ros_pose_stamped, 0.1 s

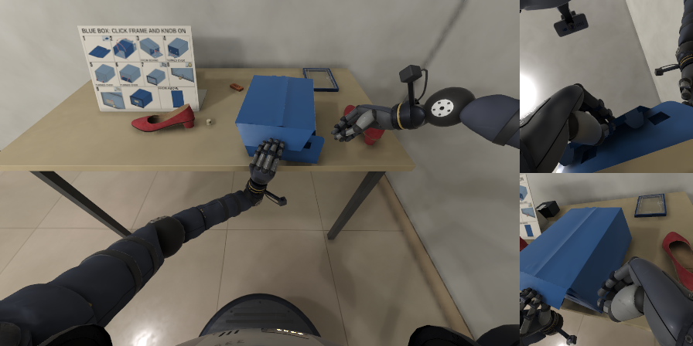R 559 -216 118, -6 72 -69, 99 -3 -12, 0, tips 14 37 124, 21 52 125, 2 52 125, -11 45 120, -27 52 109. L 539 -54 91, 61 -37 70, 74 -6 -67, 0, tips 16 -40 124, 22 -51 125, 4 -52 125, -12 -51 122, -26 -49 109. Base. Head 0 50. Camera 126 -1 459, 64 0 -76, 0 -100 0
right_pose: {position: {x: 0.5592, y: -0.2164, z: 0.1184}, orientation: {x: -0.678, y: -0.623, z: -0.241, w: 0.308}}
right_gripper: {position: 0.0004}
right_thumb: {thumb_x: 0.0141, thumb_y: 0.0365, thumb_z: 0.1236}
right_index: {index_x: 0.0207, index_y: 0.0518, index_z: 0.1246}
right_middle: {middle_x: 0.0024, middle_y: 0.0520, middle_z: 0.1247}
right_ring: {ring_x: -0.0113, ring_y: 0.0454, ring_z: 0.1195}
right_little: {little_x: -0.0271, little_y: 0.0515, little_z: 0.1095}
left_pose: {position: {x: 0.5388, y: -0.0539, z: 0.0914}, orientation: {x: -0.130, y: 0.364, z: -0.716, w: 0.581}}
left_gripper: {position: 0.0000}
left_thumb: {thumb_x: 0.0158, thumb_y: -0.0400, thumb_z: 0.1240}
left_index: {index_x: 0.0219, index_y: -0.0511, index_z: 0.1253}
left_middle: {middle_x: 0.0043, middle_y: -0.0516, middle_z: 0.1248}
left_ring: {ring_x: -0.0118, ring_y: -0.0511, ring_z: 0.1218}
left_little: {little_x: -0.0263, little_y: -0.0487, little_z: 0.1095}
base: {forward: 0.0000, left: 0.0000, turn_left: 0.000}
head: {pan: 0.002, tilt: 0.871}

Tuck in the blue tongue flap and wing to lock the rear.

right_pose: {position: {x: 0.5674, y: -0.2269, z: 0.1229}, orientation: {x: -0.713, y: -0.563, z: -0.237, w: 0.345}}
right_gripper: {position: 0.0331}
right_thumb: {thumb_x: 0.0151, thumb_y: 0.0175, thumb_z: 0.1246}
right_index: {index_x: 0.0207, index_y: 0.0718, index_z: 0.1256}
right_middle: {middle_x: 0.0024, middle_y: 0.0700, middle_z: 0.1247}
right_ring: {ring_x: -0.0124, ring_y: 0.0704, ring_z: 0.1225}
right_little: {little_x: -0.0281, little_y: 0.0725, little_z: 0.1095}
left_pose: {position: {x: 0.5399, y: -0.0529, z: 0.0900}, orientation: {x: -0.137, y: 0.364, z: -0.716, w: 0.580}}
left_gripper: {position: 0.0001}
left_thumb: {thumb_x: 0.0200, thumb_y: -0.0729, thumb_z: 0.1064}
left_index: {index_x: 0.0191, index_y: -0.0329, index_z: 0.1164}
left_middle: {middle_x: 0.0047, middle_y: -0.0437, middle_z: 0.1206}
left_ring: {ring_x: -0.0111, ring_y: -0.0454, ring_z: 0.1191}
left_little: {little_x: -0.0248, little_y: -0.0467, little_z: 0.1086}
base: {forward: -0.0001, left: 0.0000, turn_left: 0.000}
head: {pan: 0.005, tilt: 0.871}
